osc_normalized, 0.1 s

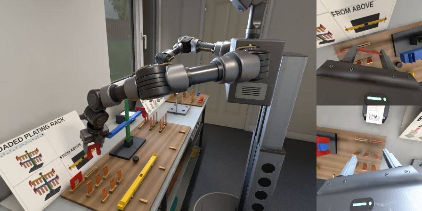R 617 -179 227, 30 6 -95, 28 -96 2, 76. L 698 404 162, 33 -20 -92, -53 -85 -1, 63. Base. Camera 195 1021 654, 28 -89 -36, -95 -30 1

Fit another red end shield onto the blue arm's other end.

[0.000, 0.000, 0.000, 0.000, 0.000, 0.000, -0.39, -0.017, -0.020, 0.052, 0.001, -0.001, -0.120, 0.03, 0.000, 0.000, 0.000]
